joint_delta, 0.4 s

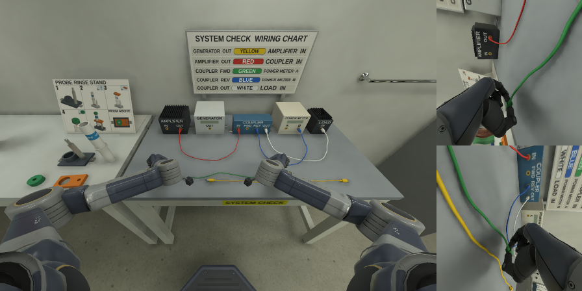R joints 49 60 -97 105 3 -99 36, 500 -290 29, 1 -71 -71, 100 1 0, 2, tips 17 33 107, 18 58 109, 7 44 68, -10 40 61, -21 39 54. L joints 46 66 -102 104 10 -100 44, 496 291 29, -2 71 -71, -100 -3 0, 2, tips 18 -34 106, 19 -58 108, 7 -44 68, -10 -40 61, -21 -40 55. Torso joints 519. Base. Head 0 44. Camera 116 0 564, 72 0 -70, 0 -100 0

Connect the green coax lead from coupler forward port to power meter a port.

R494559551571569525413498t502512494i503487493m500500496r500501497l500501497 L502562550574556534413498t500496498i499505497m500500496r500499496l500500497 B500500500
